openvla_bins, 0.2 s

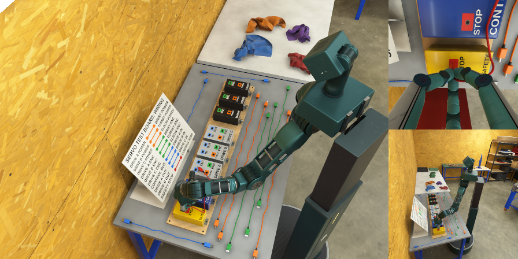R -33 330 1575, 3 62 78, 67 57 -48, 0, tips 0 -6 153, 7 4 153, -8 5 154. Base. Camera 1556, -5 -62 -78

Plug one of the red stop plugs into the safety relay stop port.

128 129 129 128 128 128 0 128 128 128 128 128 128 128 128 128 128 128 128
